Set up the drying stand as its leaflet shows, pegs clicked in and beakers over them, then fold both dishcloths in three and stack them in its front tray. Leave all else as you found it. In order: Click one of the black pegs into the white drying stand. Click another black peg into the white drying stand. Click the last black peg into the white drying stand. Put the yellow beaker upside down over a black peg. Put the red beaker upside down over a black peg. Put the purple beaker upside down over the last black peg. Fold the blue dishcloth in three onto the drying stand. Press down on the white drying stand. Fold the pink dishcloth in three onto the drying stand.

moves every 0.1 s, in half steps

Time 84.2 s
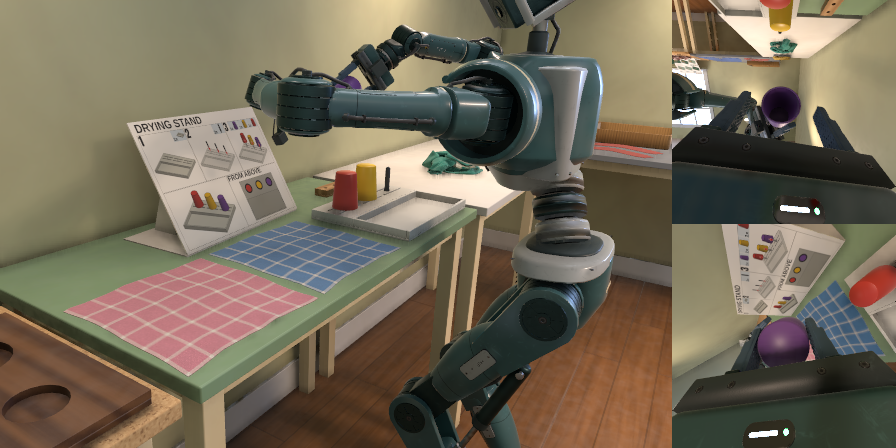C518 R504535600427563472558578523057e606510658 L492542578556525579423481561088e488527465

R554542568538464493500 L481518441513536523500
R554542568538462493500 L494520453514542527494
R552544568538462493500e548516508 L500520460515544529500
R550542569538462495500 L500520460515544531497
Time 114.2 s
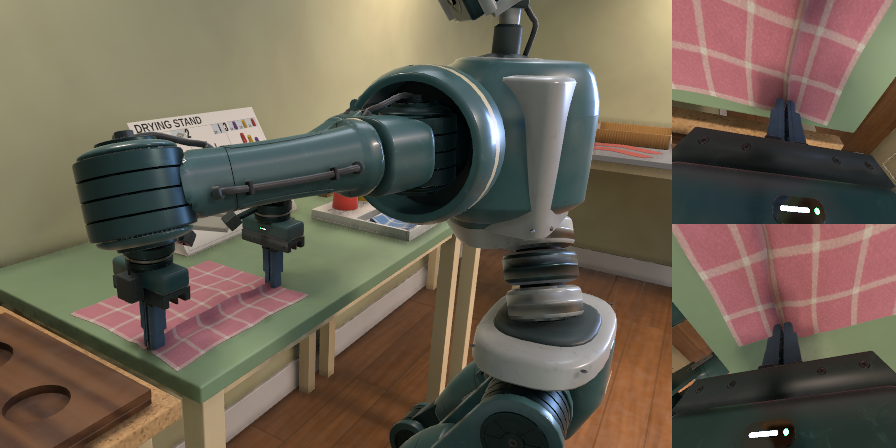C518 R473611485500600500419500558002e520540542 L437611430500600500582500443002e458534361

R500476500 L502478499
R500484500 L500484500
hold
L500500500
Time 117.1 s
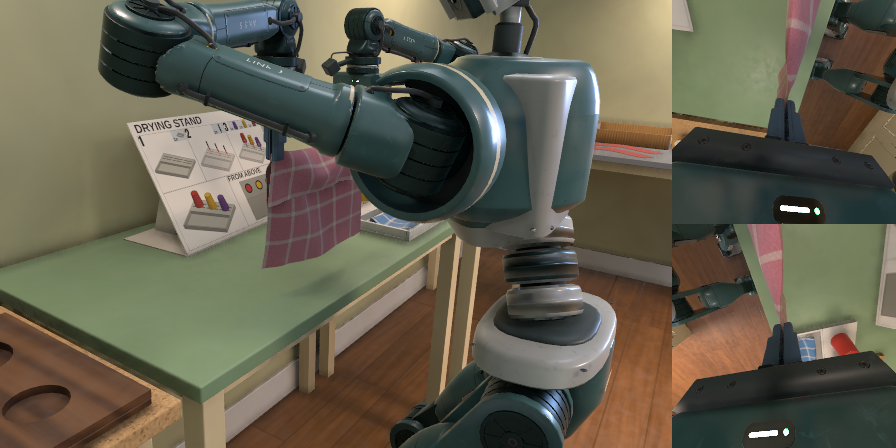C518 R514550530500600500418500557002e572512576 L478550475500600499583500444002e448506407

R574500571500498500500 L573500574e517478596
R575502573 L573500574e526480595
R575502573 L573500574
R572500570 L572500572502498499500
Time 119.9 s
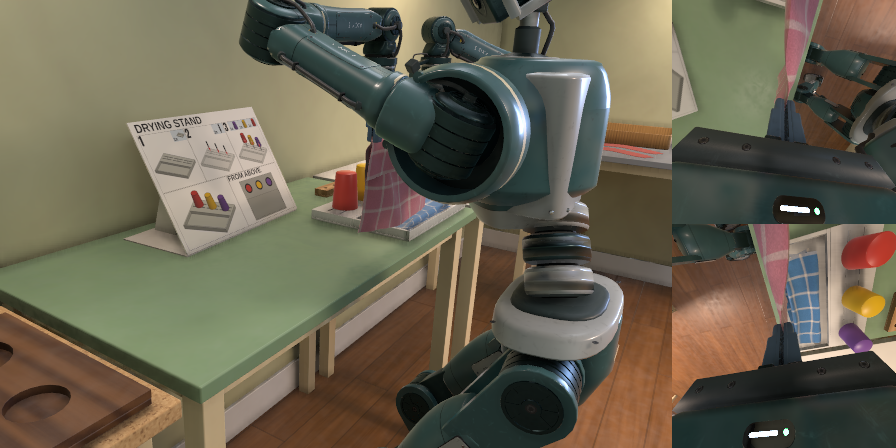C518 R558550582500600500416500555002e626524598 L521550527500600500583500445002e477499467

B501462501
B501462501
B500463501
B500463501
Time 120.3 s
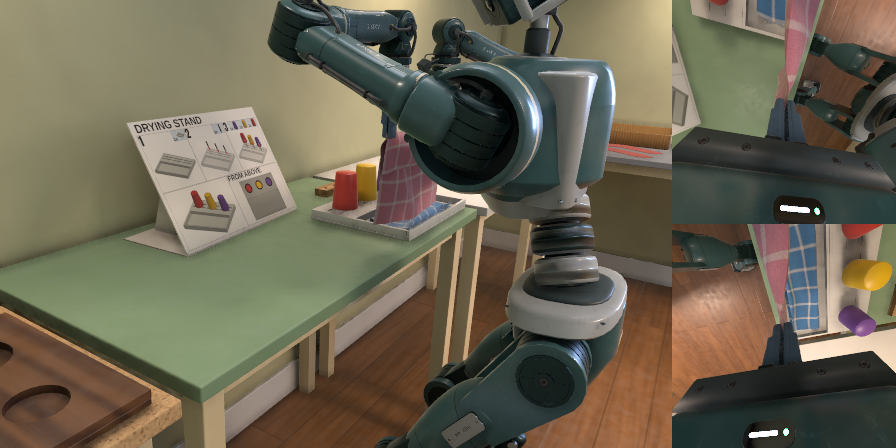C518 R566550596500600500416500555002e634524612 L530550541500600500584500445002e486499481

B500464501
B500466501
B500468501
B501470501
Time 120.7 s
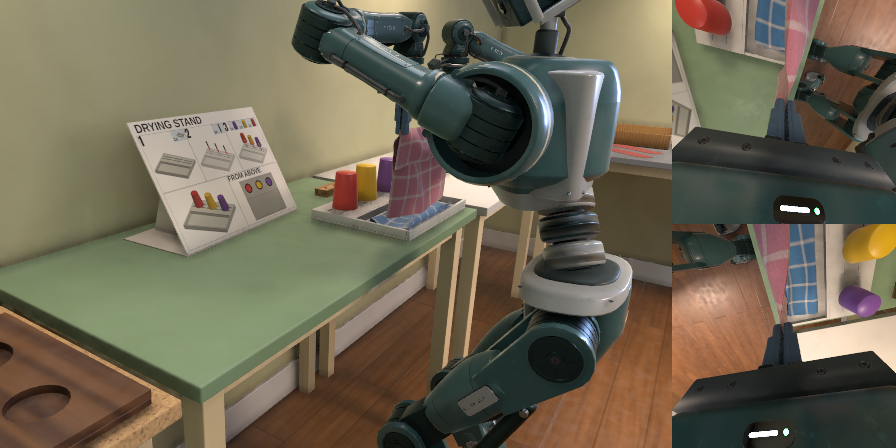C518 R573550607500600500416500555002e642524625 L537550552500600500584500445002e494499493

B501473501
B500477501
B500481500
B500484500
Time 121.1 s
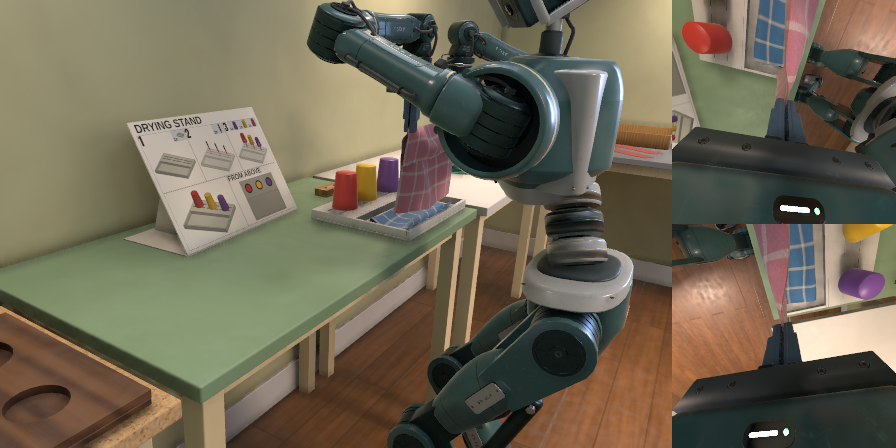C518 R579550617500600500416500554002e647524634 L543550562500600500584500446002e499499502

B500488500
B500492501
hold
hold
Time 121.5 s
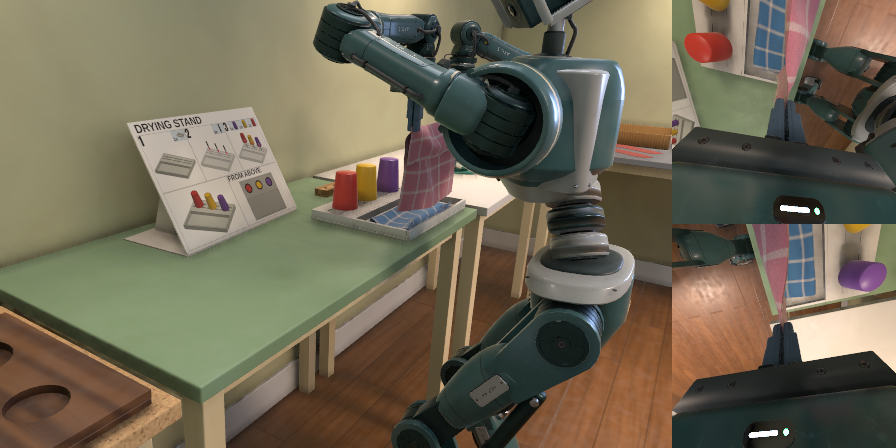C518 R581550621500600500416500554002e649524637 L545550565500600500584500446002e501499505

hold
hold
hold
hold
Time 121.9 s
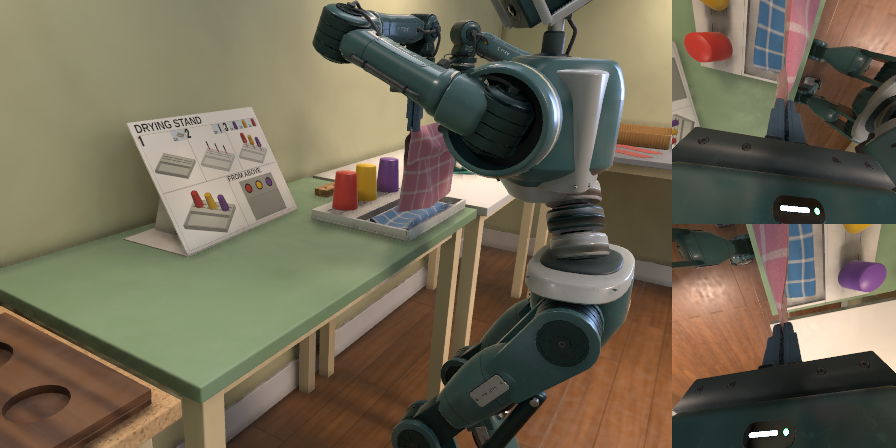C518 R581550620500600500416500554002e649524637 L545550565500600500584500446002e501499504

hold
R504524501 L503524501
R506550504 L506550504
R496564512 L496564512
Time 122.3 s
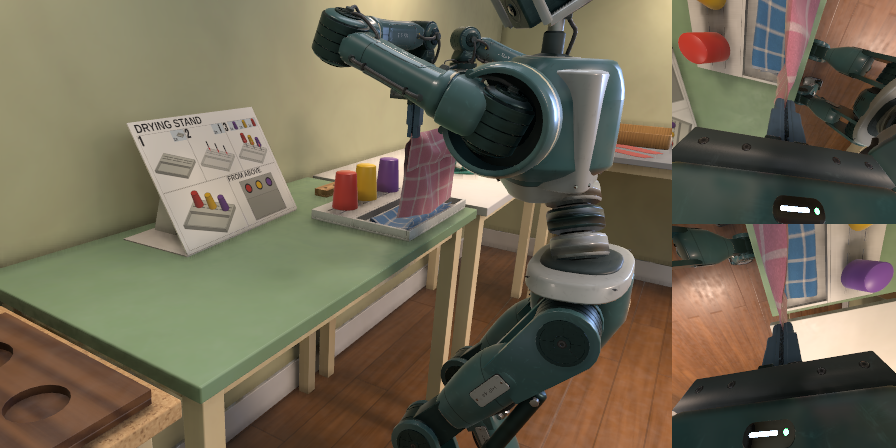C518 R582555621500600500416500554002e651525636 L546555566500600500584500446002e501502506

R481564519 L481566519
R465558527 L463558526
R451548535 L450548533
R444542535 L444542535
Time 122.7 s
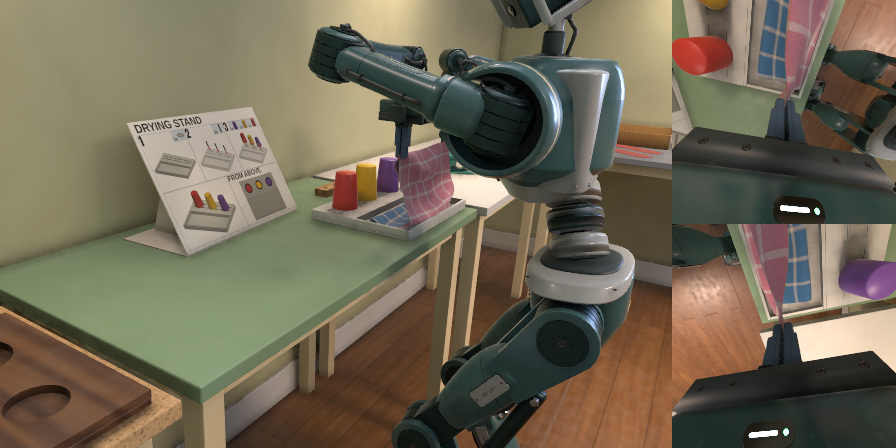C518 R576566626500600500416500554002e648527638 L540566570500600500584500446002e499509507

R443540535 L443542535
R445542537 L445540537
R445542537 L445542537
R447542536e451504507 L444544535501500502500
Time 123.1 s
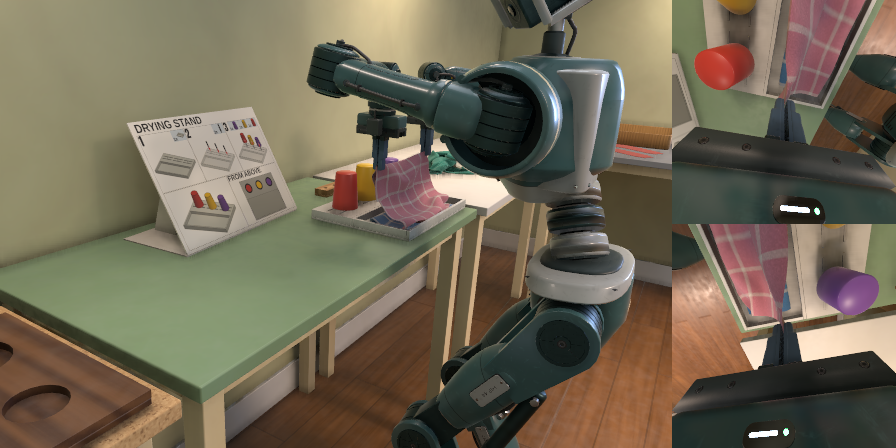C518 R564576633500600500416500554002e638529640 L528576578501600500584500446002e499516510

R453544529e460502506 L453544528
R491540505504500505500 L493542505503500503500
R531540478505500507500 L533542480505500507500
R552540467505500509500 L552538468506500511500
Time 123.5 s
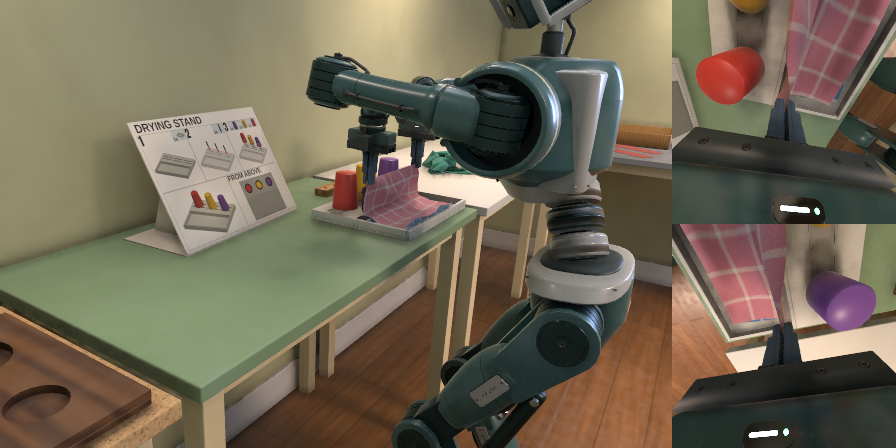C518 R559585637498600501416498554002e637531641 L523585581499600501584502446002e498520510

R554542466505500509500 L554542466505500509500
R552546467506500511500 L552546467507500508500
R550548467506500511500 L551548469508500510500
R548548468508500510500 L551548469506500511500
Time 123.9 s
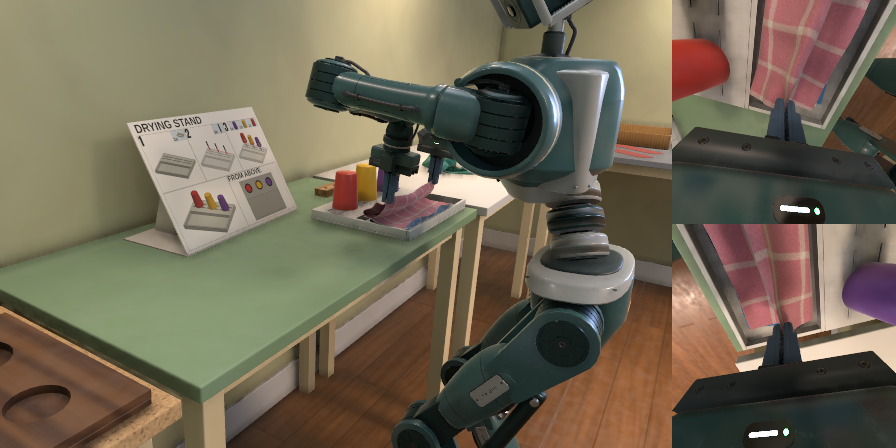C518 R570595629491599506416489554002e651532637 L534595574491599506583511446002e498522511

R545546471508500510500 L547546471506500511500e514504521
R540538475505500509500 L538538476507500508500
R529528479503500508522 L529528481505500507522
R517516488502500506500 L517518489
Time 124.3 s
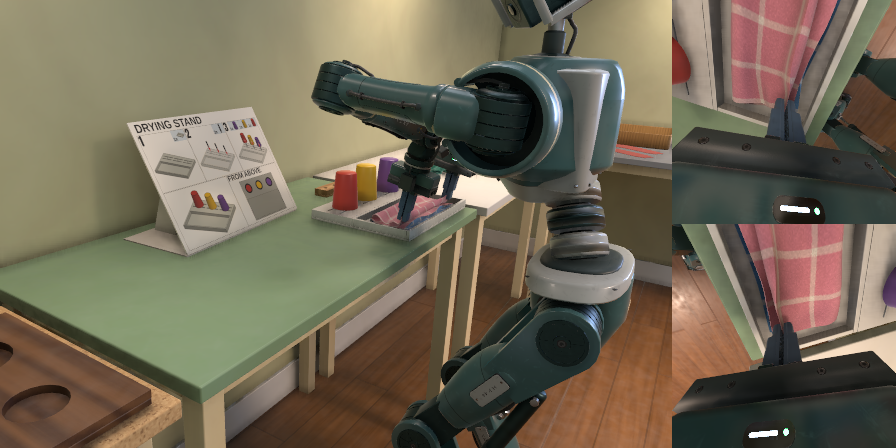C518 R580604623483598511418480553005e661532632 L544605568483598511582520447006e501524515

R507506495 L507506495501500502500
R502502499 L504500499
R502500499
R504498499 L502498499
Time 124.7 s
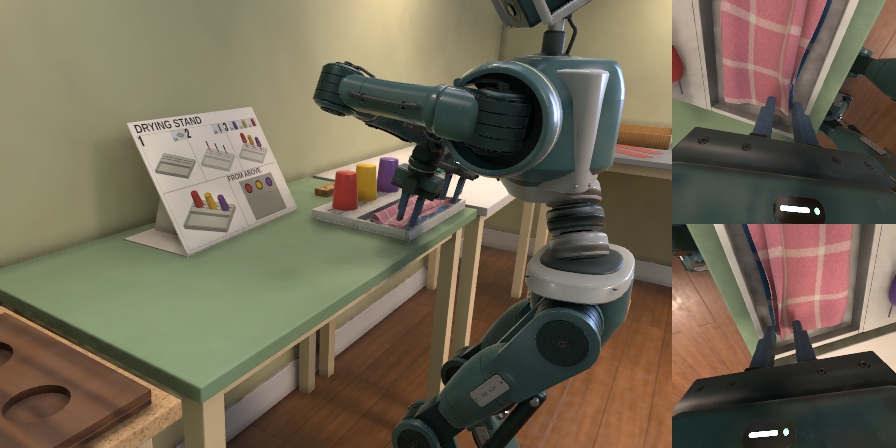C518 R581605622482598511418479553024e662532632 L545605567482598511582521447024e502524516

R504496499 L501496497
hold
hold
R500500500 L500500500
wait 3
R499500498
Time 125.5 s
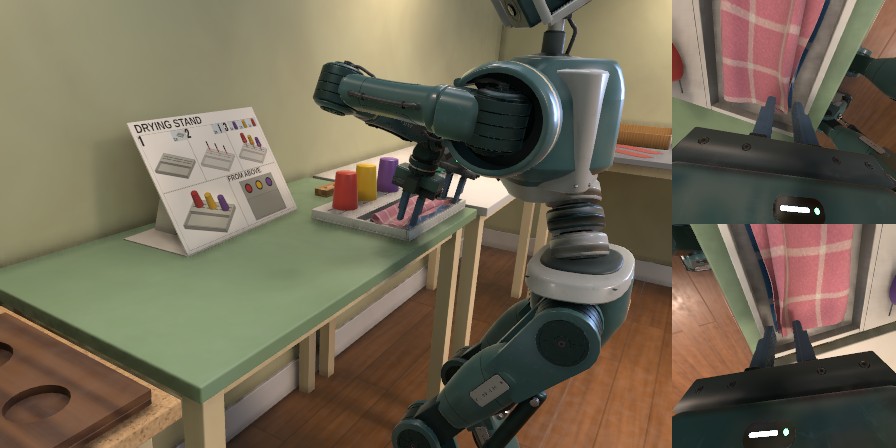C518 R581605622482598511418479553024e663532631 L545605567482598511582521447024e502524516

hold
hold
hold
R504480501 L501480496
R509456501499500498503 L503456490500500500503
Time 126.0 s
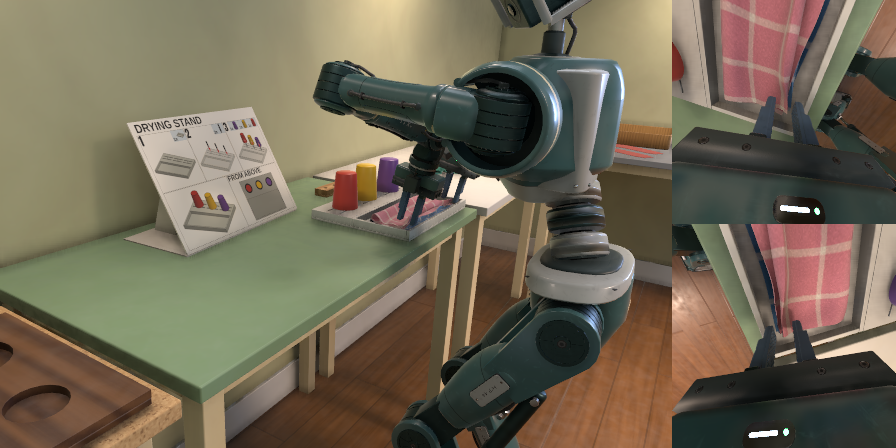C518 R582603622482598511418479553024e663531631 L546603566482598511582521447024e501523515

R511440502 L502440489499500498500
R511432502499500496514 L502432489497500497513
R510420505495500493500 L500418487495500493500
R511408507492500488517 L500406487493500487517
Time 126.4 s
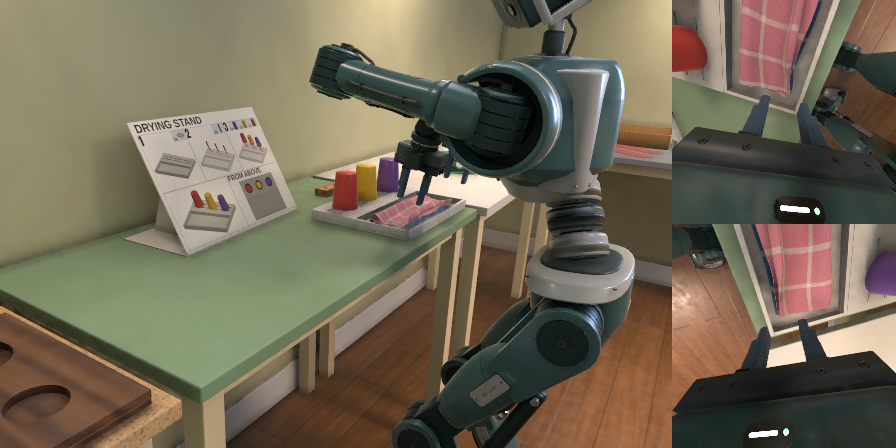C518 R584588623485598510417482553040e667530629 L546588564485598510583518447040e499515511

R513404506491500486500 L499402485491500486500
R511404507491500486516 L499404485489500487516
R511408507491500486500 L499408485492500488500
R509416507493500487508 L498416488492500490508
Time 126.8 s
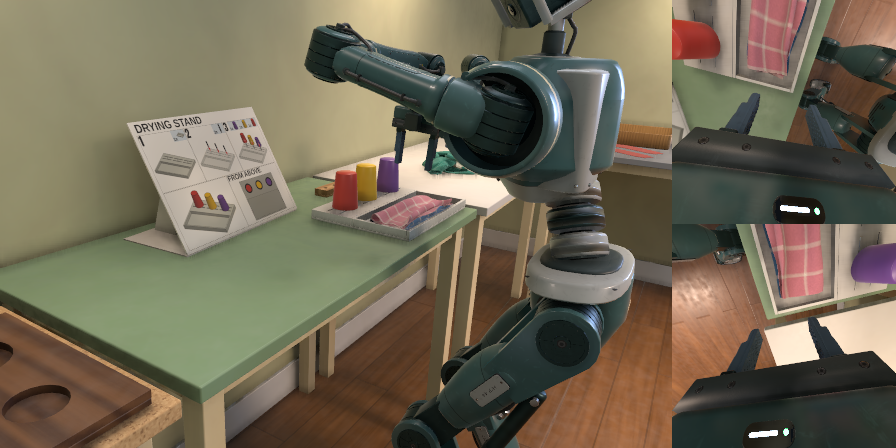C518 R586570624493600504416492554065e663529631 L546570561494600504584507446065e498507504

R508434504494500489500 L499436490493500492500
R506456504495500493500 L500456494495500493500
R503478503 L499478498
R500494500499500498500
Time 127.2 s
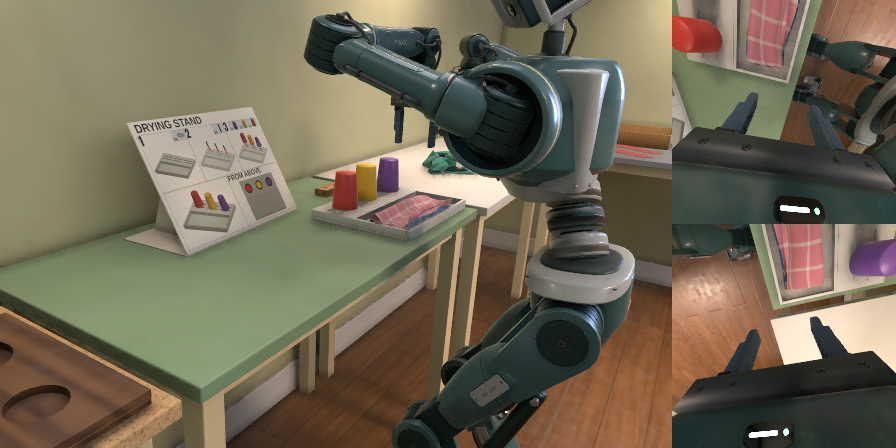C518 R588557625499600500416499554070e659528633 L546557559500600500584500446070e498504502

L500500500
R498500501
hold
hold
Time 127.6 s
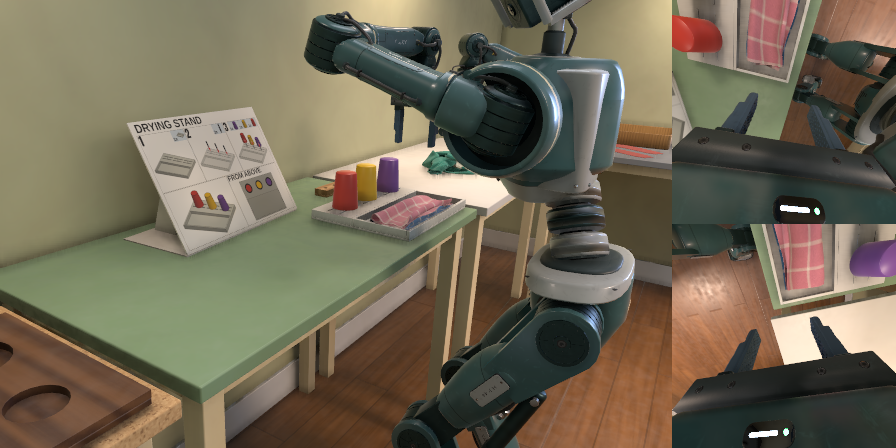C518 R588557625500600500416500554070e658528634 L546557559500600500584500446070e498504502

hold
hold
hold
hold
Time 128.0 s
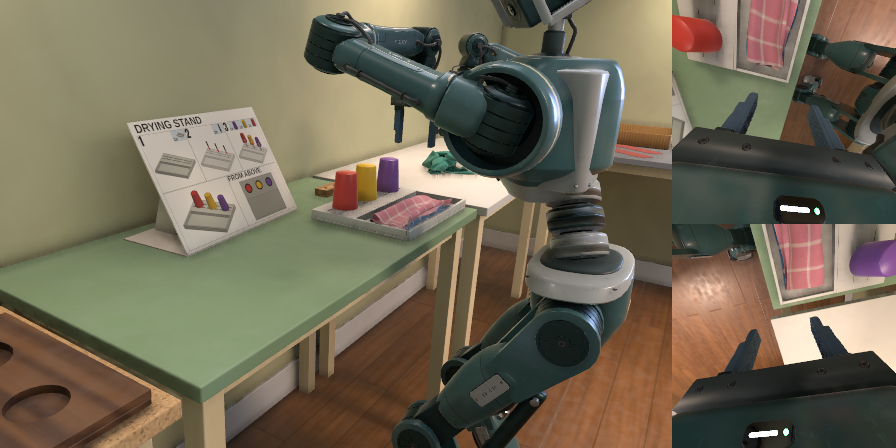C518 R588557625500600500416500554070e658528634 L546557559500600500584500446070e498504502

hold
hold
hold
hold
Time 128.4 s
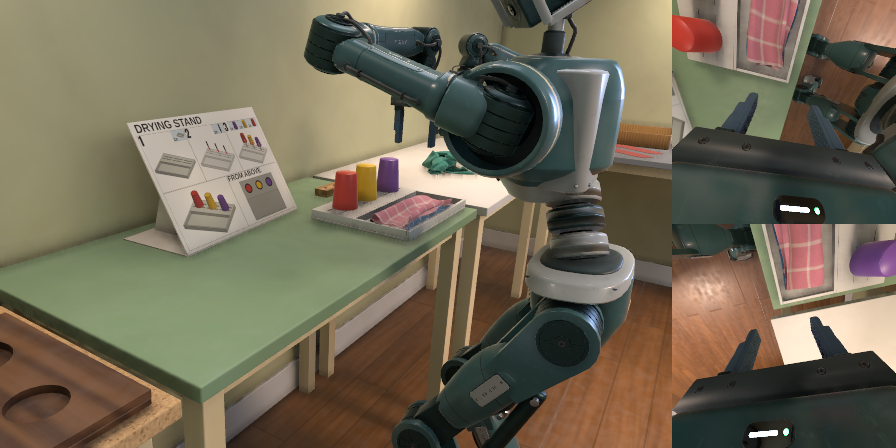C518 R588557625500600500416500554070e658528634 L546557559500600500584500446070e498504502

done
